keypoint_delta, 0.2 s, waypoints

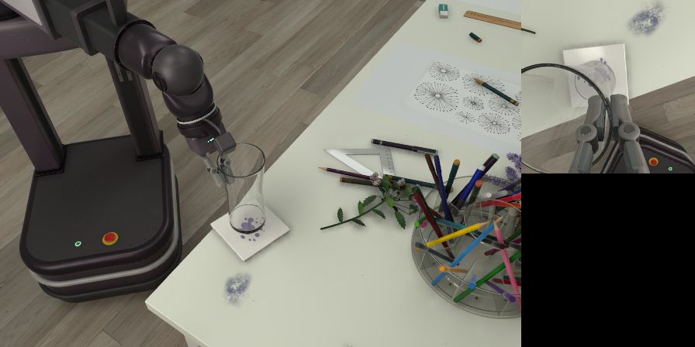R -93 606 555, 26 93 -25, -82 7 -57, 4. Camera 771, -4 73 68, 100 5 0

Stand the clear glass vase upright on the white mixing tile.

R499503500496501497504501503
